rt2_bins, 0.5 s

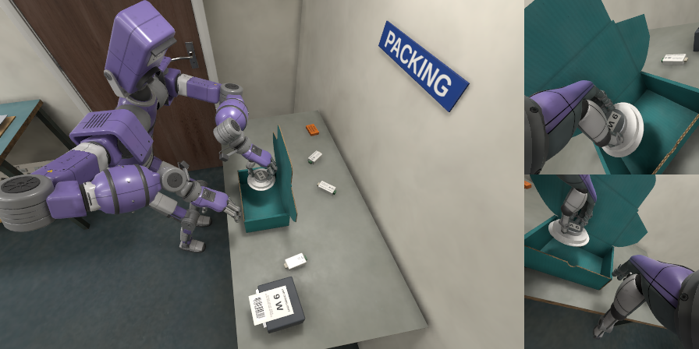R 414 -312 139, 0 0 -100, 100 0 0, 96, tips 15 -12 123, 21 106 124, 4 106 125, -13 107 122. L 535 -146 138, 0 0 -100, -100 6 0, 46, tips 15 -15 124, 21 -77 125, 4 -77 126, -12 -71 122. Base. Camera 621 -700 848, -9 62 -78, 99 10 -4

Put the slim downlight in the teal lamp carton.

0 128 128 128 128 128 128 0 128 128 128 128 128 128 128 128 128 128 128 128 128 128 103 128 128 130 171 128 128 128 128 128 128 128 128 128 128 128 128 128 128 128
